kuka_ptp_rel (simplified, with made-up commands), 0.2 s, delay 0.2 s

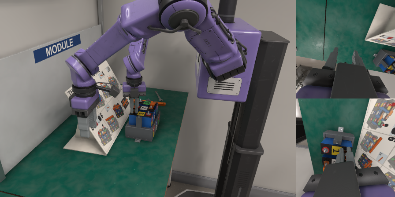R joints 118 -2 51 103 -49 -57 -4, 380 45 935, -1 0 -100, 97 25 0, 9. L joints 149 43 11 110 -39 -63 43, 467 337 1013, 0 0 -100, -3 -100 0, 46. Torso joints 821. Base. Camera 195 943 1435, 12 -89 -44, -99 -15 3

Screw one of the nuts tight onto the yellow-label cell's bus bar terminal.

R: PTP_REL {A1 3.78, A2 -3.73, A3 -3.33, A4 -0.26, A5 6.78, A6 3.85, A7 17.74}
R: GRIP(7.2)
L: PTP_REL {A1 0.14, A2 0.01, A3 -0.06, A4 0.12, A5 -0.03, A6 0.00, A7 0.05}
